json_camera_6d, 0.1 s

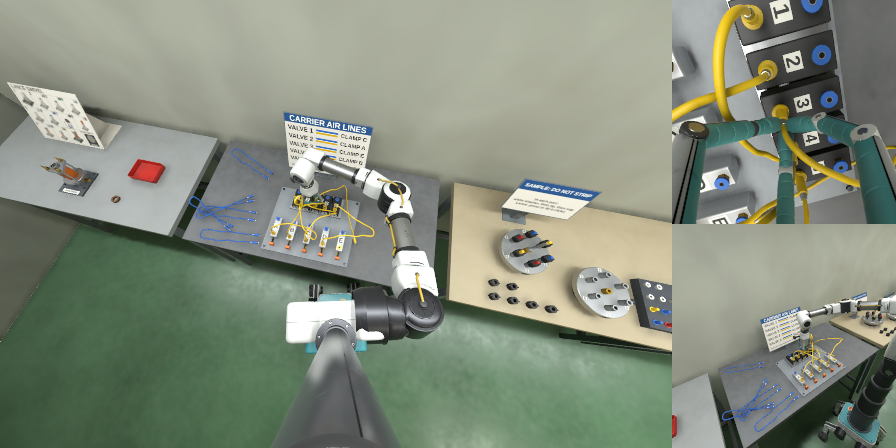R -105 -110 1153, 8 31 95, 84 -53 10, 1, tips 0 -9 198, 7 4 199, -2 3 199. Base. Head -2 69. Camera 1142, 0 -36 -93
{"arm": {"position": [-0.105, -0.110, 1.153], "rotation": [-0.535, -0.788, 0.304, 0.841, -0.532, 0.102], "gripper": 0.001, "thumb": [0.000, -0.009, 0.198], "index": [0.007, 0.004, 0.199], "middle": [-0.002, 0.003, 0.199]}, "base": [0.000, 0.000, 0.000], "head": [-0.037, 1.200]}

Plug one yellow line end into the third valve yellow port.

{"arm": {"position": [-0.104, -0.105, 1.164], "rotation": [-0.535, -0.787, 0.308, 0.840, -0.533, 0.100], "gripper": 0.022, "thumb": [0.000, 0.009, 0.191], "index": [-0.017, -0.010, 0.188], "middle": [0.020, -0.011, 0.187]}, "base": [0.000, 0.000, 0.000], "head": [-0.037, 1.200]}
